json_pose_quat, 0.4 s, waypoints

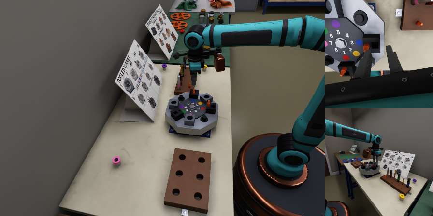R 599 -103 977, 0 0 -100, 17 -98 0, 30. Camera 557 710 1573, 19 -70 -69, -98 -19 -7
{"arm": {"position": [0.599, -0.103, 0.977], "rotation": [0.002, 0.996, 0.087, 0.000], "gripper": 0.030}}

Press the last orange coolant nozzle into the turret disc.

{"arm": {"position": [0.626, -0.235, 0.879], "rotation": [0.001, 1.000, -0.018, -0.001], "gripper": 0.029}}
